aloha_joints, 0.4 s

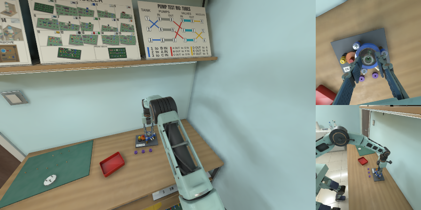R joints -17 58 -4 63 4 59 7, 650 169 882, 0 0 -100, 11 -99 0, 38. Torso joints 376. Base. Camera 9 130 1535, 85 -5 -52, -6 -100 0
[-0.299, 1.016, -0.066, 1.093, 0.067, 1.033, 0.122, 0.28, 0.376, 0.000, 0.000, 0.000]

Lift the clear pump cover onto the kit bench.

[-0.299, 1.016, -0.066, 1.095, 0.068, 1.031, 0.122, 0.00, 0.376, 0.000, 0.000, 0.000]
